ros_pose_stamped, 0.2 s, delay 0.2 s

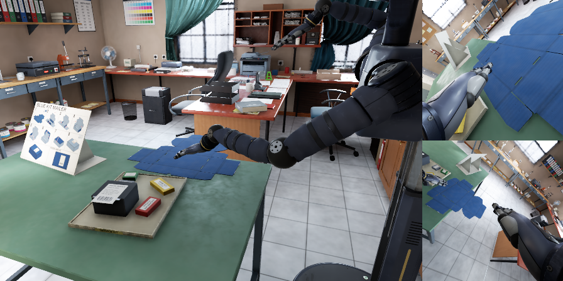R 378 -403 1314, 0 0 -100, 100 0 0, 28, tips 56 104 74, 26 140 101, 4 153 102, -18 145 98, -39 120 89. L 710 44 869, 10 -3 -99, -95 29 -10, 28, tips 55 -104 74, 26 -141 101, 5 -153 102, -18 -142 101, -40 -123 85. Base. Camera 258 1043 1425, 33 -87 -37, -94 -35 -1
right_pose: {position: {x: 0.3777, y: -0.4034, z: 1.3136}, orientation: {x: -0.707, y: -0.707, z: 0.000, w: 0.000}}
right_gripper: {position: 0.0281}
right_thumb: {thumb_x: 0.0559, thumb_y: 0.1037, thumb_z: 0.0744}
right_index: {index_x: 0.0262, index_y: 0.1404, index_z: 0.1008}
right_middle: {middle_x: 0.0045, middle_y: 0.1533, middle_z: 0.1019}
right_ring: {ring_x: -0.0175, ring_y: 0.1450, ring_z: 0.0978}
right_little: {little_x: -0.0393, little_y: 0.1202, little_z: 0.0887}
left_pose: {position: {x: 0.7101, y: 0.0440, z: 0.8689}, orientation: {x: -0.595, y: 0.802, z: -0.043, w: 0.031}}
left_gripper: {position: 0.0282}
left_thumb: {thumb_x: 0.0553, thumb_y: -0.1039, thumb_z: 0.0741}
left_index: {index_x: 0.0261, index_y: -0.1406, index_z: 0.1006}
left_middle: {middle_x: 0.0046, middle_y: -0.1535, middle_z: 0.1020}
left_ring: {ring_x: -0.0177, ring_y: -0.1423, ring_z: 0.1009}
left_little: {little_x: -0.0403, little_y: -0.1231, little_z: 0.0849}
base: {forward: 0.0000, left: 0.0000, turn_left: 0.000}

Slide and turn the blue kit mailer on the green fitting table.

right_pose: {position: {x: 0.3904, y: -0.4116, z: 1.3120}, orientation: {x: -0.704, y: -0.710, z: -0.016, w: -0.004}}
right_gripper: {position: 0.0282}
right_thumb: {thumb_x: 0.0556, thumb_y: 0.1038, thumb_z: 0.0744}
right_index: {index_x: 0.0264, index_y: 0.1432, index_z: 0.0972}
right_middle: {middle_x: 0.0040, middle_y: 0.1529, middle_z: 0.1016}
right_ring: {ring_x: -0.0175, ring_y: 0.1449, ring_z: 0.0978}
right_little: {little_x: -0.0392, little_y: 0.1222, little_z: 0.0855}
left_pose: {position: {x: 0.7101, y: 0.0440, z: 0.8691}, orientation: {x: -0.595, y: 0.802, z: -0.043, w: 0.031}}
left_gripper: {position: 0.0284}
left_thumb: {thumb_x: 0.0554, thumb_y: -0.1039, thumb_z: 0.0740}
left_index: {index_x: 0.0264, index_y: -0.1432, index_z: 0.0972}
left_middle: {middle_x: 0.0048, middle_y: -0.1538, middle_z: 0.1016}
left_ring: {ring_x: -0.0182, ring_y: -0.1453, ring_z: 0.0966}
left_little: {little_x: -0.0404, little_y: -0.1231, little_z: 0.0849}
base: {forward: -0.0002, left: 0.0000, turn_left: -0.001}
